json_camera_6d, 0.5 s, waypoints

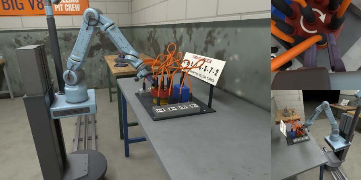R 108 -55 1086, 67 74 -10, -45 30 -84, 17. Base. Camera 1297, -3 -94 -33
{"arm": {"position": [0.108, -0.055, 1.086], "rotation": [0.593, -0.606, -0.530, -0.451, 0.296, -0.842], "gripper": 0.017}, "base": [0.000, 0.000, 0.000]}

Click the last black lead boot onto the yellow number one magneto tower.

{"arm": {"position": [0.110, -0.057, 1.087], "rotation": [0.595, -0.602, -0.533, -0.447, 0.304, -0.842], "gripper": 0.032}, "base": [0.000, 0.000, 0.000]}
